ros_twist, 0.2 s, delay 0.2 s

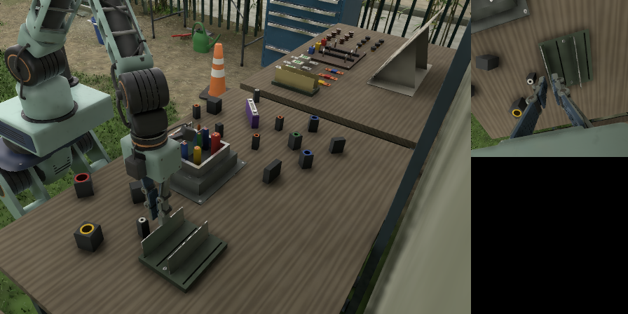R 543 -131 103, 1 0 -100, 100 -5 1, 14. Base. Camera 936 -522 660, -39 70 -60, 86 52 5

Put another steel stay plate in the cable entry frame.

twist: {linear: {x: -0.001, y: 0.001, z: -0.063}, angular: {x: 0.00, y: 0.00, z: 0.00}}
gripper: {position: 0.014}
cmd_vel: {linear: {x: 0.000, y: 0.000}, angular: {z: 0.00}}
